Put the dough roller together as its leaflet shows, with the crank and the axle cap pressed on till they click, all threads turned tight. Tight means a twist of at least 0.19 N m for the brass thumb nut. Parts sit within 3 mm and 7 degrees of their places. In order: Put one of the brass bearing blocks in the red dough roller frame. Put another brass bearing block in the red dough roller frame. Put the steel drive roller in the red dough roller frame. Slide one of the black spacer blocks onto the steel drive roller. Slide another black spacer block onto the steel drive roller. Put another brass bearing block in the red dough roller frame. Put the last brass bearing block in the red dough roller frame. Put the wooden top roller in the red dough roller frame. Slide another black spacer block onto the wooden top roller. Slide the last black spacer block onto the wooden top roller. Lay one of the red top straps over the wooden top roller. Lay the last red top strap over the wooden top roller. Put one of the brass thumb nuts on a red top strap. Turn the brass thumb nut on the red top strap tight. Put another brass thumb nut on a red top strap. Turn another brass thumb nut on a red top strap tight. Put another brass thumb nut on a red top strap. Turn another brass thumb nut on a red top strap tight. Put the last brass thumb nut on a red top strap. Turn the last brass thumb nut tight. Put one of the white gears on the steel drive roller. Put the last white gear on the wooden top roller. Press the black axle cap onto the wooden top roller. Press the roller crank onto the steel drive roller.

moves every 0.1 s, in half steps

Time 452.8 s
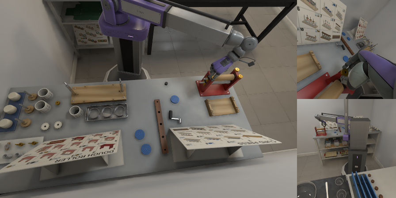C565 R602668364500600500415500448018t513529622i523562622m506561622r492528565l483531556e602619393

R499496494500456500500i500501500r500500499
R498498498500432500500t501501499i500502500m500501500r500500499
R498498500498408498500i500502500m500501500
R500498502498392498500t500499499i500504500m500504500
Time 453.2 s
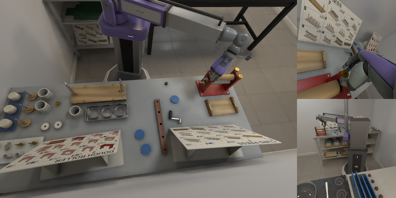C565 R603668363500600501447501415023t514526622i524564622m506563622r492528565l483531556e592619400

R500498502498386500500i500502500m500503500
R500498502500384498500i499500500
R498498502500384498500t499500499i500498500
R497496504501386496500i500499500m500501500r500500501l500500501
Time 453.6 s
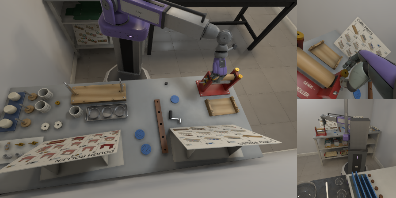C565 R603668364499600501526501403026t514525621i523565622m506566622r492528565l483531556e571619402

R497496504501384496500t500500501i500502500m500503500r500501505l500500506
R498498502501386496500t501501501i500503501r500501505l499500505
R498498502501386496500i500503501m500502500r500501504l500500505
R498496502501386496500i500502500r500501503l500500506
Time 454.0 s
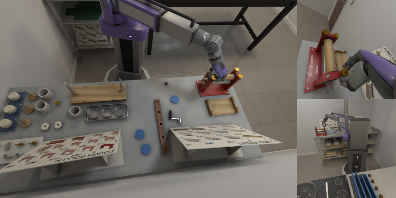C565 R603668364498600500588501453028t514525622i523568623m506569623r492529570l482531562e558619390

R498496502503386496500i500502500m500501500r500501503l500500506
R498496502502396498500r499501503l500501503
R498498502502414498500r499501503l500501502
R498498502504444499500t501500500r499501503l500501502
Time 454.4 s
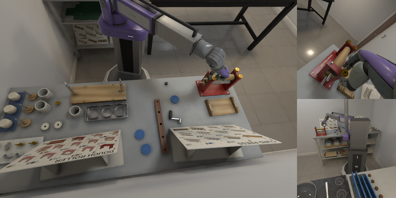C565 R603668364500600498597501523029t514525622i523569623m506570623r491531575l482532566e558619373

R498498502504472499500r500501503l500501502
Rl500501502
Rl500501502
Rl500500502
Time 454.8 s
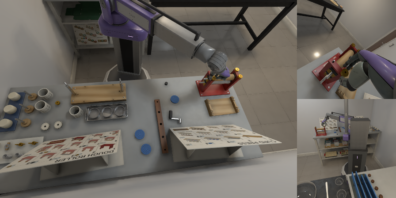C565 R603668365500600500594500535029t515525622i523569623m506570623r491532578l482533569e560619369

R498498502500498500500t500501500i500499500m500499500
R498498502500488500500t500504500i500495500m500496500
R498498502500478500500t500504500
R498498500500472500500t500504500i500495500m500496500
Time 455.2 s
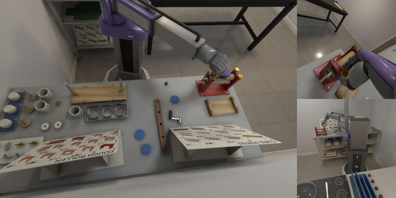C565 R603668365500600500589500545023t515528622i524565623m506566623r491532578l482532570e561619367

R498498500500476500500t500501500i500499500m500501500
R498498500500502500500t500508498i500496499m500497499r500499498l501500499
R498498502500532500500t501520493i499491498m500492497r500499496l501499497
R500498502500562500500t502527489i498487496m499488495l502499496
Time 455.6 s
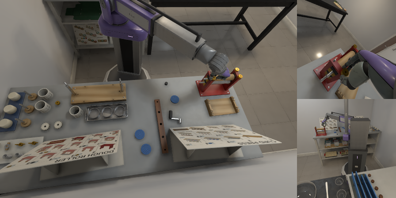C565 R603668365500600500591500542018t516530622i524562623m506564622r491531577l482532568e561619367

R502496500500584500500t503528487i498486496m499488495r500499496l502499496
R502496500500602500500t504529486i498487495m499487494r500499496l502500496
R502496498498612500500r500499496l501499496
R500496498498614500500t504528487m500488495r500499496l501499496
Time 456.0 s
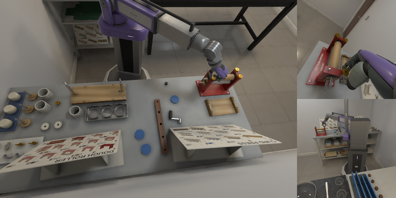C565 R603668365499600501594501465016t516531621i524561622m506563621r492530572l484531562e556619384

R501496496496614499500t504527487i498488496m500489495r500499496l500499496
R501496496496614499500t503525489i498489497r500499496
R501496496496614499500t503524490i498490497m499491496r500499496
R499496494498614500500t503522491i498491498r500500496l500501499
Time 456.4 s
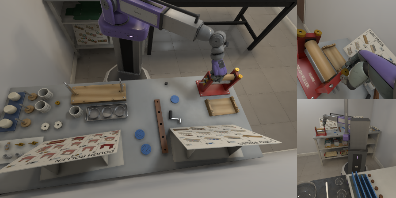C565 R603668364500600501539501408016t516531621i524561622m506563621r492528568l483530559e565619400

R499496494498614502500t503521492i498492498m499492497r500500496l501501499
R497496494498616502500t502520492m500493497l501501499
R497496494498616502500t502518493i498493498m500494498r500500497
R495496495498616502500t502517493i499494498m500495498
